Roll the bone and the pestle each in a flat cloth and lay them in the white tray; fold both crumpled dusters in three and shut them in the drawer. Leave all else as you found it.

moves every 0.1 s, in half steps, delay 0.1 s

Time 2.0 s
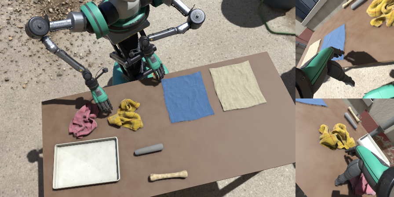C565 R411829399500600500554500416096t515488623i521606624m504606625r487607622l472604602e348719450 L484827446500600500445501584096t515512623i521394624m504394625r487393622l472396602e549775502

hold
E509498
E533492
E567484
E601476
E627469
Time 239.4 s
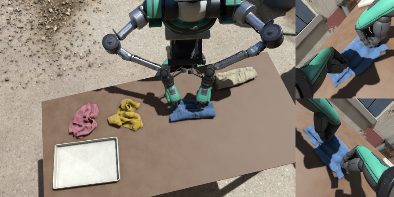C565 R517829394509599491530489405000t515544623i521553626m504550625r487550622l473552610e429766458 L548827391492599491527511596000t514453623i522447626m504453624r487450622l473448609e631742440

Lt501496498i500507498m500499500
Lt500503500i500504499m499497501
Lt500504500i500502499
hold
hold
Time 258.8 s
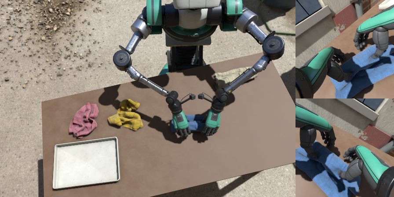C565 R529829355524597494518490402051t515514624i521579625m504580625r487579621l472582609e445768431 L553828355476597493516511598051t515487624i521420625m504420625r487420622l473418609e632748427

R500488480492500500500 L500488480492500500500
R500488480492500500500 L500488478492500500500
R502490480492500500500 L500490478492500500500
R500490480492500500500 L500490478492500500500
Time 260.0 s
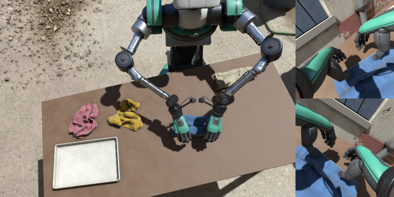C565 R529825344524595483518478404050t515515624i521579625m504580625r487579621l472582609e448769430 L554823344476595482516522596049t516484624i521420625m504420625r487420622l473418609e630750426

R500502494498500500500 L500504496498500500500t499502501e496498498
R500502486494500500500t501499500 L500502486496502500500
R502502478492500500500e510500496 L500502478494502500500
R502502476492500498500t501498500 L500504476492500500500t499504500
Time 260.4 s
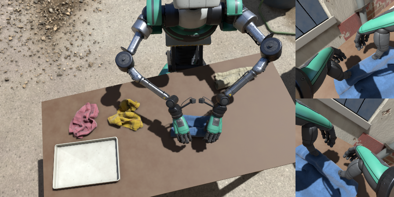C565 R529825343524595480518476405049t515516625i521579625m504580625r487579621l472582609e448769430 L554822342476595480516524596049t515484625i521420625m504420625r487420622l473418609e630750426

R500504478494502500500 L502506478492500500500
R500504482494500500500 L502506482494500500500
R500500484 L500508486496500500500t499500500
R500500488496500500500 L500508490496500500500
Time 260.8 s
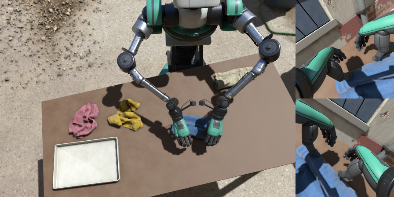C565 R529825339524594476518472406050t515514625i521579625m504580625r487579621l472582609e450770429 L554822338476594476516528595052t515487625i521420625m504420625r487420622l473418609e628751425

L500508492t499499500
hold
hold
R500500498
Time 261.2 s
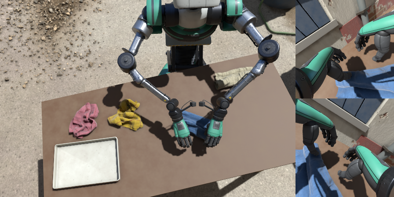C565 R529825338524594475518470406050t515514625i521579625m504580625r487579621l472582609e451770429 L554822337476594475516529594051t515486625i521420625m504420625r487420622l473418609e627752425

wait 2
R500498500 L502506500t499500499
R500496500 L502502502
R500492502502500500500 L500496504500498500500
R500490504504500500500 L500490506502498500500
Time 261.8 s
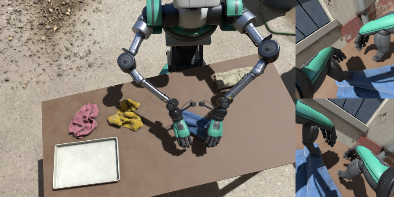C565 R529825338524594475518470406050t515514625i521579625m504580625r487579621l472582609e451770429 L554822337476594475516529594050t515485624i521420625m504420625r487420622l473418609e628752425

R500490512506500500500 L500486512506500500500
R498492518508500500500 L502486518508500500500t500500501
R498494524510500500500 L500490524510500500500
R500496526512500500500 L500498526510500500500
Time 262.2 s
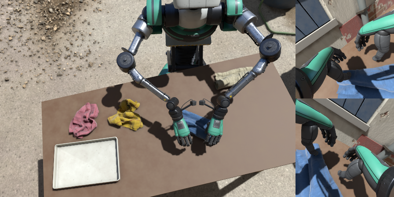C565 R529823340524595479518474405050t515514625i521579625m504580625r487579621l472582609e450769429 L554820339476595478516526595051t514486624i521420625m504420625r487420622l473418609e629749425

R500502528512500500500 L498502526510500500500t501500500
R500506526510500500500 L500506526510500500500e502484502
R500508524508500500500 L500506524510500500500
R500506520508500500500e496492500 L500506520508500500500
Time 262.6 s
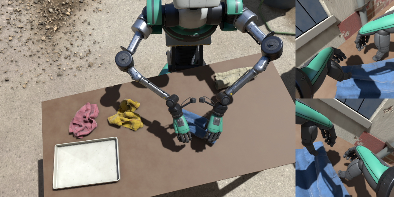C565 R529824345524596486518481403050t515514625i521579625m504580625r487579621l472582609e448767429 L554820344476596485515519597051t515486624i521420625m504420625r487420622l473418609e630747426

R500504514506500500500 L500504514
R500502508 L500502510502500500500
R500502506502500500500 L500502506502500500500
hold
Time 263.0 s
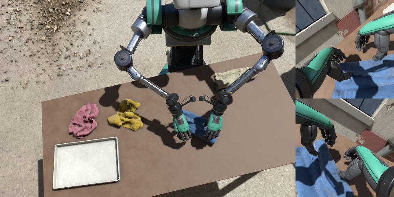C565 R529825348524596489518485403050t515514625i521579625m504580625r487579621l472582609e447767430 L554821348476596488515516598051t515486624i521420625m504420625r487420622l473418609e630746426

hold
hold
R500498502498502500500t500494500i500506500m500505500r500506500l500506500 L500498500500502500500t500506500i500494500m500494500r500494500l500494500
R500496504498504500500t500493500i500507500m500507500r500508500l500507500 L500498500498506500500t500508500i500492500m500492500r500492500l500495500
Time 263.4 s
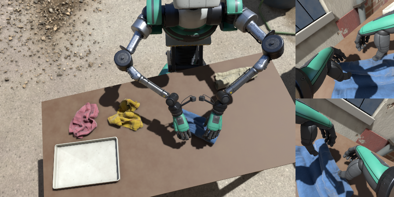C565 R529825349524596490517485403051t515514625i521580625m504580625r487580621l472582609e447767430 L554821348476596489516515598051t515486624i521420625m504420625r487420622l473417609e630746426

R500494512496510500500 L500496502496510500500
R500490518494514502500 L502496504492514502500
R500488522492518502500 L502494506492518502500
R502486524490520500500 L502496506490520502500
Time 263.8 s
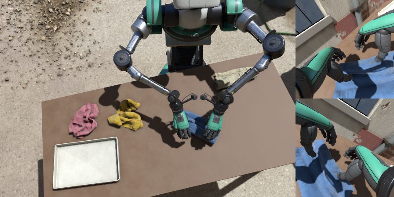C565 R529823351523596485510482402064t515508625i521586625m504586625r487587621l472589609e446767431 L554821348475596487523519596066t515494624i521413625m504412625r487412622l473413609e632746427

R504488524490522500500 L500494504490522502500
R502490522492522502500 L500498502492522502500
R504494520492522502500 L500498498492522500500
R504498516494524502500 L500502494494524502500
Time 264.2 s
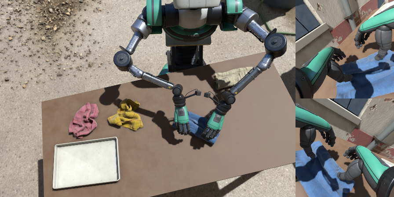C565 R529821355519595476495476403064t515507625i521586625m504586625r487587621l472589609e446770431 L554820349472595486537525590066t515494624i521412625m504412625r487412622l473413609e634746429

R504504514494524502500e520508490 L498504492496524502500
R504506512496522502500 L498504490496524502500
R504506510496522502500 L496506492496522502500
R504508508496520500500 L498506492496518502500
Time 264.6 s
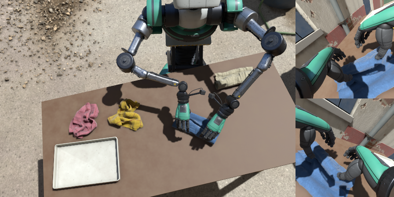C565 R530822357514594469480472406064t515507625i521586625m504586625r487587621l472589609e449772430 L553821347468594487551528581066t515494624i521412625m504412625r487412622l473413609e629740427

R504512506498514500500 L500510494496512500500
R502516504498508502500 L500514496498508500500
R502514504500504502500 L500514500
R500508502500502500500 L500508500500502500500
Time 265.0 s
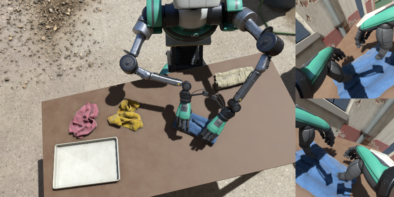C565 R530824358510594466472470409064t515507625i521586625m504586625r487587621l472589609e453774429 L553823346467594488558530576066t515494624i521412625m504412625r487412622l473413609e624737424

R500502500 L500504500
R500500500
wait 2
R500502500
R500504500 L500502500
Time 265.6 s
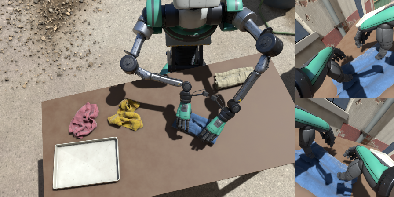C565 R530825359510594466471470409064t515507625i521586625m504586625r487587621l472589609e453775429 L553824346467594488558530576066t515494624i521412625m504412625r487412622l473413609e623738424

R500508502 L500508502
R500510502498500502500 L502512502498500500500
R500514502 L502514502498500502500
R502518502498500502500 L500516502498500502500
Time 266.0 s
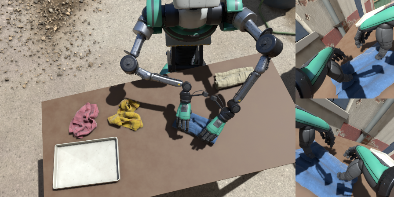C565 R530826359510594466471470409064t515507625i521586625m504586625r487587621l472589609e454776429 L553826346467594488558530576066t515494624i521412625m504412625r487412622l473413609e624740424

R502520502498500500500t499500499 L500518502498500502500
R502520502496500500500 L500520502
R500516500 L500516500496500500500
R500514502498500502500e504500498 L500512502
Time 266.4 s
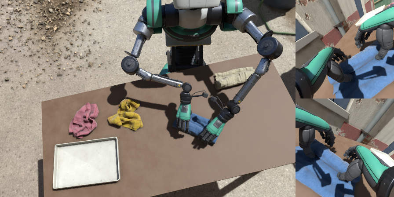C565 R530830359509593465472468409064t515507624i521586625m504586625r487587621l472589609e454778429 L553829346466593487557532575066t515494624i521412625m504412625r487412622l473413609e626745424

L502510502498500502500
R500504500
hold
hold
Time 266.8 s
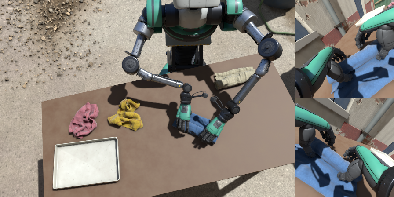C565 R530832359508593464472467410064t515507624i521586625m504586625r487587621l472589609e455778429 L553831346465593485557533575065t515492624i521412625m504412625r487412622l473413609e628748425

Rt500500501
Lt499502500
R500502500
Rt500507500i500494500m500494500r500494500l501494500 Lt500494500i500507500m500506500r500505500l500506500
R500504498502500498500t500511500i500488500m500489500r500488500l501488500 L500508500502500498500t500488500i500512500m500511500r500511500l500511500
Rt500511500i500488500m500488500r500488500l500488500 Lt500488500i500513500m500512500r500512500l499512500
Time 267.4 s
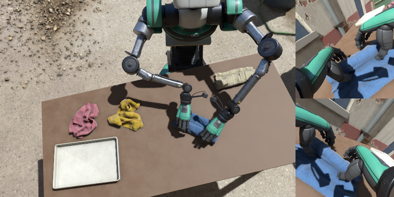C565 R530832359508593464472467410061t515509625i521585625m504585625r487586621l472587609e455778429 L553831346465593485557533575063t515492624i521414625m504414625r487413622l473415609e628748425

R498502498502500498500t500510500i500488500m500488500r501488500l500489500 L498506498504500498500t499489500i500512500m500512500r500512500l499511500
R498502500504500498500t500510500i500488500m500488500r501488500l500488500 L498504498504500498500t499491500i500511500m500511500r500512500l500512500
R498500500504500498500t500510500i500488500m500488500r500488500l500488500 L498504498504500498500t499491500i500512500m500511500r500513500l500512500
R500502498506500498500t500502499i500497499m500498500r500494500l500495500 L500504498504500498500t499502499i500500499m500512500r500508500l500505500
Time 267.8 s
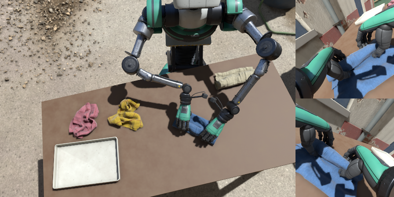C565 R530833359510593466471470409036t515519625i521572626m504569625r488570621l473571609e455778429 L553832346467594488558530576039t516482625i521426626m504429625r487429622l472430609e625746424

R500506498t501516496i500490497m500496498r500495500l500496500 L500506498504500498500t500487498i500508498m500503499r500503499l500499500
R500506498504500498500t502528492i499483495m500493497r500496500l500497500 L500506500504500498500t501474494i500513497m500505497r501502499l500498500
R500502500504500498500t502534490i499479495m500490497 L500506500504500498500t502465491i499518496m501507496
R500500500504500498500
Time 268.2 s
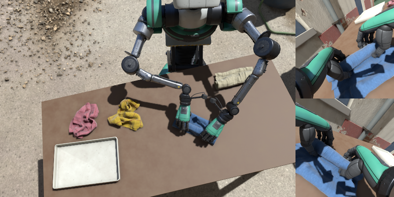C565 R530834359511594469471473408032t516521624i521570626m504566625r488561621l472563609e455778429 L553832346468594490558527577037t516482625i521428625m504432626r487435622l472434609e621743423

Rt502532490 L498504498502500498500
Ri500479494 Ll500501500
Ri500478494r500499500 Lr500503500
Rt502532489l500499500
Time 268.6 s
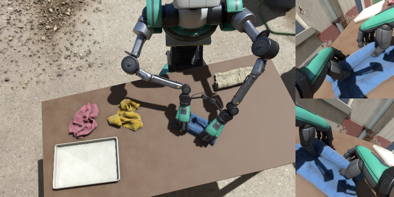C565 R530834359512595470470475408030t516523625i520571626m503566626r488559621l472561609e454778429 L553832346470595492558525577035t516481625i520429626m504432625r488435622l472435609e619741422

Rm501489496 Lm500509497
Rr500499500
hold
Rt502532489 Lt501467490
Ri499477493l500499500
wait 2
R502498498502498498500 L498502500502500500500
R502498498504498498500 L498502500504500500500l500501500e490498496
R500494498506498496500 L498498498508500498500i500519495e488496496
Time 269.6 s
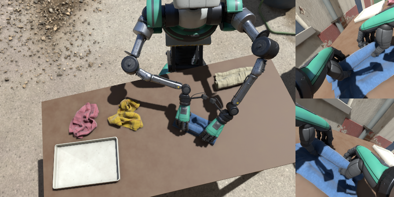C565 R530834359512595471471475408030t516523625i520571627m504566626r488558621l472559609e454778429 L553832346470595492558525577035t516480625i520429626m504432625r488435623l472435609e618741422

R500492498508498496500 L496494500510500496500e490490500
R500488496512498494500 L496490500512500496500
R500486496514498494500t502533489 L496486500514498494500e488490498
R500482496516496492500 L496482500516498492500r500503499e490490500
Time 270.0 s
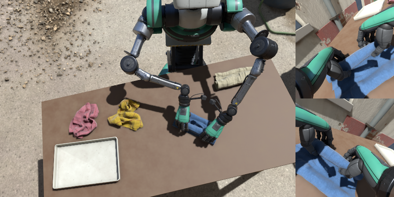C565 R530833359515596477471482406030t516523625i520571627m504566626r488558621l472559609e453777429 L553832346472596498559519579035t516481625i520429626m504432625r488435623l472436609e616739421

R500484496516496492500 L498482500516498492500e486490498
R500482496514496492500 L498480500516498492500e484488498
R498486498516496492500 L498484500516498492500e480488498
R498484496516496492500 L496482500516496492500e480488498
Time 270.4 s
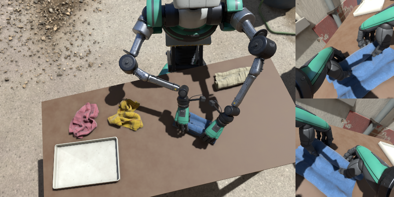C565 R530830359521597488472494404030t516523625i520571627m504566626r488558621l472559609e452775429 L553829346477597508558507581035t516481625i520429626m504432625r487435623l472436609e614738421

R498482496514498492500 L498482500514496492500e480488498
R500486498512498494500 L498484500514498492500e484496498
R500488498510498494500 L498486500512500494500e482498496
R500492498508498496500 L498490500508500496500e490498500
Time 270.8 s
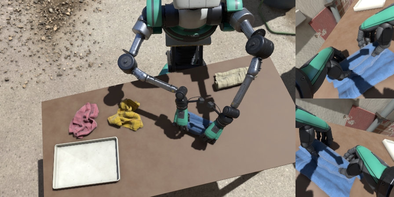C565 R530827358526597498473505404030t516523625i520571627m504566626r488558621l472559609e451773429 L553827347482597518556495583035t516481625i520429626m504432625r487435623l472436609e610736421

R500494500506498498500 L498494500504500498500
hold
hold
L500496502
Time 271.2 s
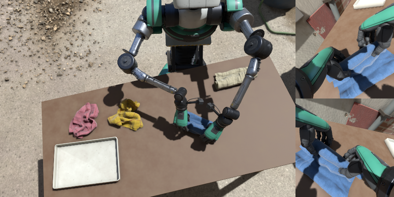C565 R530826358528596502474510404030t517523625i520571627m504566626r488558621l472559609e451772429 L553826346483596522556491582035t516481625i520429626m504432625r487435623l472436609e609736420

hold
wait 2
R502498500498500500500
R502498502496500502500 L498496502496500502500
R502498502492500504500 L500496502492500504500
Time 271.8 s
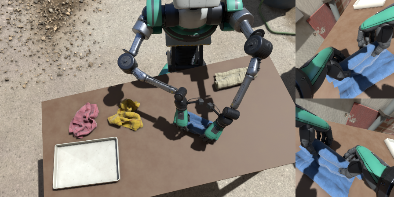C565 R530826358527596502474509404030t517523625i520571627m504566626r488558621l472559609e452772429 L553826346483596521556491583035t516481625i520429626m504432625r487435623l472436609e609736420

R502498504488500504500 L500496504490502506500
R502498504486500506500 L500496504486502506500
R502498504484500508500 L498496504484502508500
R502498504482502508500 L498494504482502508500
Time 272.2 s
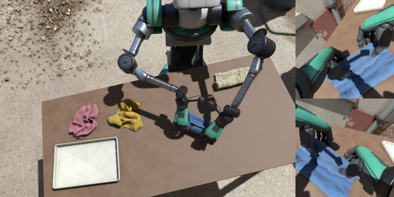C565 R530826358524597494474500404030t517523625i520571627m504566626r488558621l472559609e451772429 L553825347480597513556500583035t516480625i520429626m504432625r487435623l472436609e613736421

R504498506480502508500 L500496506482502508500
R504498506482500508500 L500496506484502508500
R504498506482500508500e502498498 L498496506484502510500
R502498504482502508500 L498496504482502510500
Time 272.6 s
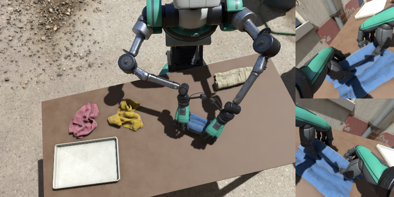C565 R530826358518597482473487405030t517523625i520571626m504566626r488558621l472559609e451773429 L553825347474597502557513581035t516481625i520429626m504432625r487435622l472436609e619737423

R504498504482502508500 L498496506482502508500
R504498504482500508500 L498496506484502508500
R504496506482500508500 L498496506484502508500
R502496504482500508500 L498496506484502508500t502467490
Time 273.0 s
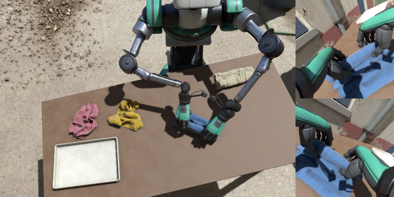C565 R530826359512595470473474407030t516523625i520570626m504566626r488558621l472559609e452774429 L553824346469595491556526579035t516481625i520429626m504432625r487435622l472436609e626741425

R502498502484498508500 L498496506484500508500
R502498500488494506500 L498496508488496506500
R502496498492490502500 L498496508492492504500
R500494496496486500500 L496492510498488502500
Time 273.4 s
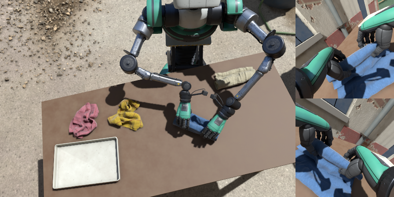C565 R530826358508592462477464409030t516523625i520570626m504566626r488558621l472559609e453775429 L554824347465592481553536577035t516481625i520429626m504432625r487435622l472436609e632747427

R500494494498482500500 L496492512500484502500
R500494492500480500500 L494492514500482500500
R500496492500478500500 L496496514502482500500
R500494492500478500500e480484506 L496494512502482500500
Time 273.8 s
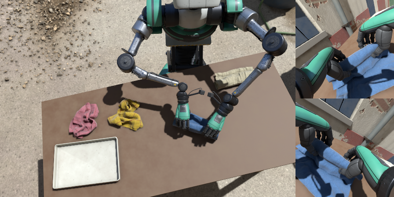C565 R529825357512592462487464408030t516523625i520570626m504566626r488558621l472559609e449774431 L554823348467591476543537582035t516481625i520429626m504432625r487435622l472436609e631742427

R500494494500478500500r500499500e482482504 L496494512502482500500
R502494492502480500500 L496494512502482498500e480472496
R502496492502480500500 L496494512502482498500e486480498
R502494492502478498500 L496494512502482498500e488484498
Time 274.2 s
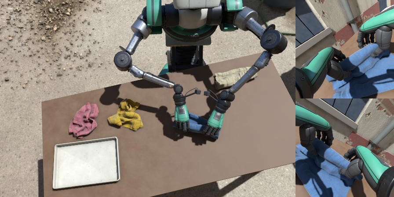C565 R529824355517592465500465406030t516523625i520570626m504566626r488557621l472559609e445771432 L554823350471592473532536588035t516481625i520429626m504432625r487435622l472436609e628736427

R500494494500478498500 L496494512502482500500r500503499
R500496496500480498500 L496494512502484500500
R502494494500484500500 L496494510502486500500e490492498
R502494496500488500500 L498494506500490498500e500500500
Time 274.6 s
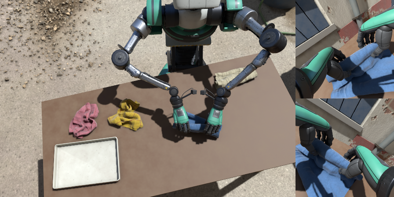C565 R529824354523592468512465407030t516523625i520570626m504566626r488557621l472559609e443769433 L555822352474592471521535591035t516481625i520429626m504432625r487435622l472436609e626733426

R502494498500492500500 L498496504500494500500
hold
hold
hold
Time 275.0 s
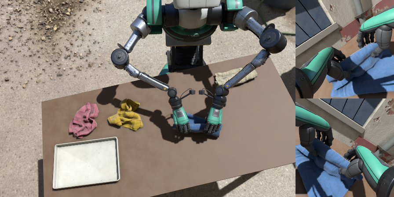C565 R529823353524592470516466407030t516523625i520570626m504566626r488557621l472559609e442767433 L555822352475592470517535592035t516481625i520429626m504432625r487435622l472436609e626734426

hold
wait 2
Le504508500
L496498502e522528504
Le536546508
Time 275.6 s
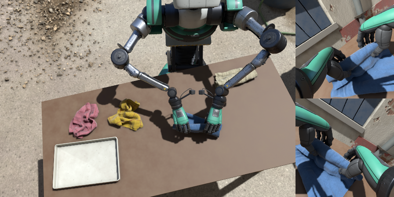C565 R528823353524592470516465407030t516523625i520570626m504566626r488557621l472559609e442767433 L555822352475592470517534592035t516481625i520429626m504432625r487435622l472436609e626734427

R504500504 Le540560510
Le540562514
L496496502e536562516
Le526564514
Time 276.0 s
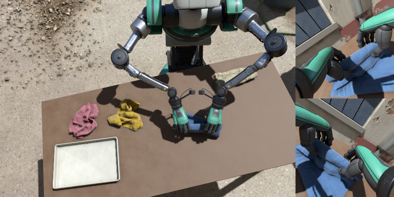C565 R529823353524592470516465407030t516523625i520570626m504566626r488557621l472559609e442767433 L555822352476592470517534592035t516481625i520429626m504432625r487435622l472436609e634745428

Le524566516
Le520566518
Le514550514
hold
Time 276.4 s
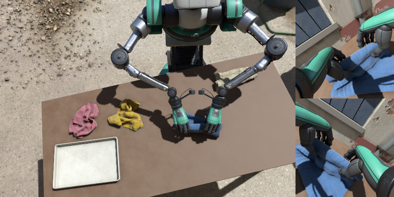C565 R528823353524592470516465407030t516523625i520570626m504566626r488557621l472559609e442767433 L555822352476592470517534592035t516481625i520429626m504432625r487435622l472436609e639757432

hold
hold
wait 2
R504494506502498500500 L496492506502502500500
R502488510504498500500 L494486510504502500500
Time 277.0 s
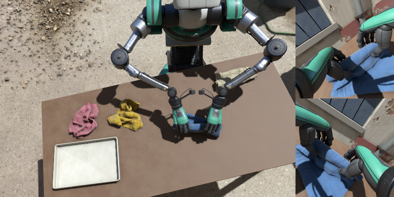C565 R529823353524592469516465407030t516523625i520570626m504566626r488557621l472559609e442767433 L555822352476592470517534592035t516481625i520429626m504432625r487435622l472436609e640760433

R502478520508498500500 L494476518508500500500
R502470526514500500500 L494468526512500500500
R502460532518500500500 L494460532516502500500
R500456536520498500500 L494454534520502500500
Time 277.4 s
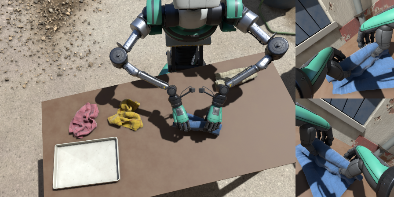C565 R528820356524594475516471406030t516523625i520570626m504566626r488557621l472559609e441764434 L555818355476594475517529594035t516481625i520429626m504432625r487435622l472436609e641757433

R500454540520498500500 L494452538522500500500
R500454540520498500500e490460504 L494452538520500500500
R500454540520498500500 L494452538520502500500
R502454540522498500500 L494452536520502500500
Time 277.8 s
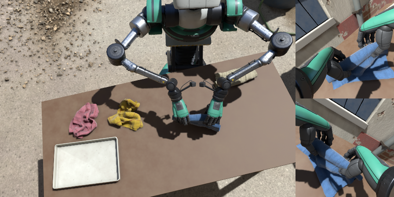C565 R528811363524596487516483403030t516523625i520570626m504566626r488557621l472559609e438757435 L554810363476596488517516597035t516481625i520429626m504432625r487435622l472436609e642750434

R500456542522498500500 L494454538522502502500
R500460542522498500500 L494460538522500502500
R500470542522498500500 L494468540522500500500e500474504
R500478542522498500500 L494474540520500500500e496474502
